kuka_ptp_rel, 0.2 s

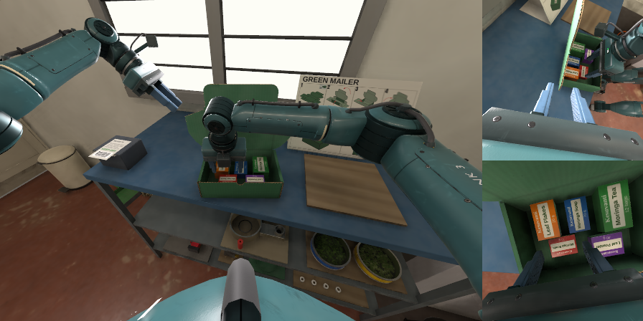R joints 93 7 -91 87 77 -87 80, 492 43 898, 27 0 -96, 0 -100 0, 70. L joints 101 33 -85 46 128 -93 -70, 601 198 1058, 0 -64 -76, -100 0 0, 32. Torso joints 311. Base. Head 0 40. Camera 114 0 1248, 76 0 -64, 0 -100 0

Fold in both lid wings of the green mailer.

R: PTP_REL {A1 4.48, A2 6.57, A3 3.06, A4 6.65, A5 3.08, A6 0.17, A7 -7.42}
L: PTP_REL {A1 0.08, A2 -0.13, A3 0.00, A4 -0.24, A5 0.01, A6 -0.13, A7 -0.03}
SET_torso({t1 -0.9})
